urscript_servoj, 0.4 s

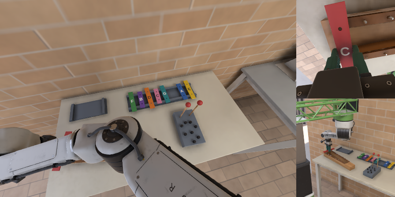R joints -43 63 -87 64 65 -81 105, 541 592 862, 0 0 -100, 6 -100 0, 29. Torso joints 517. Base. Camera 509 199 1422, 51 3 -86, 5 -100 0
servoj([-0.7490, 1.1082, -1.5208, 1.1129, 1.1338, -1.4085, 1.8247])
rq_move(176)
set_torso([0.517])
set_base([0.000, 0.000, 0.0000])

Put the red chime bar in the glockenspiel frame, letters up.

servoj([-0.7507, 1.1026, -1.5213, 1.1047, 1.1298, -1.3997, 1.8188])
rq_move(253)
set_base([0.000, 0.000, 0.0004])
